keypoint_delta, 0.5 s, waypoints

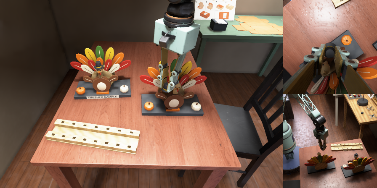R 110 410 539, -2 100 1, -71 -2 70, 24. Base. Camera 616, 1 65 76, 100 -2 0

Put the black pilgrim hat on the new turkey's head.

R551462543494499509512500491 B500500500
